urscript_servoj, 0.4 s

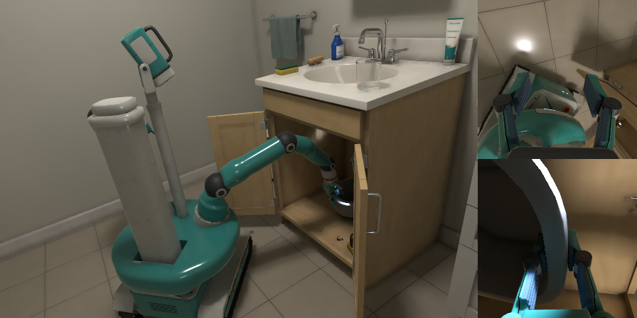R joints 54 46 75 -18 32 96, 398 -664 235, 13 -14 -98, -65 74 -19, 19. L joints 12 4 102 -3 61 21, 445 305 554, 21 -25 -95, 53 -79 32, 65. Torso joints 9. Camera -987 -673 1185, 85 30 -43, 26 -96 -14
servoj([0.9491, 0.8063, 1.3118, -0.3214, 0.5652, 1.6828]) # right
rq_move(204) # right
servoj([0.2077, 0.0685, 1.7776, -0.0548, 1.0667, 0.3698]) # left
rq_move(81) # left
set_torso([0.009])

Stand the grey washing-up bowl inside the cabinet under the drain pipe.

servoj([0.9487, 0.9333, 1.0998, -0.2938, 0.5983, 1.6471]) # right
rq_move(255) # right
